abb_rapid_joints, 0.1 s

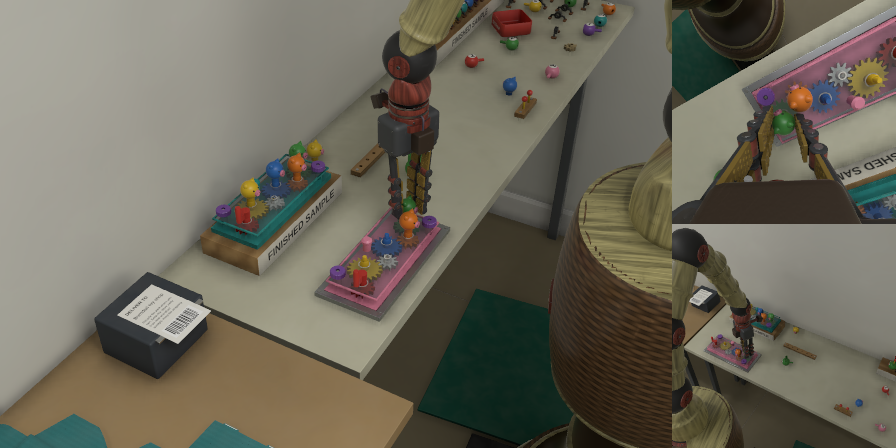R joints 10 16 22 119 3 23 -153, 470 -47 67, -2 -1 -100, 63 77 -1, 28. Torso joints 214. Base. Camera 247 1080 931, 23 -75 -62, -96 -28 -2
MoveAbsJ [9.6,16.4,21.7,119.0,2.6,23.1,-152.6], vmax, fine, tool0;
g_MoveTo 27.9;
Set_torso [213.8];
Set_base [0.0,0.0,0.0];

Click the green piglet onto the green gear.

MoveAbsJ [9.7,16.3,21.7,119.1,3.1,22.9,-153.1], vmax, fine, tool0;
g_MoveTo 43.4;
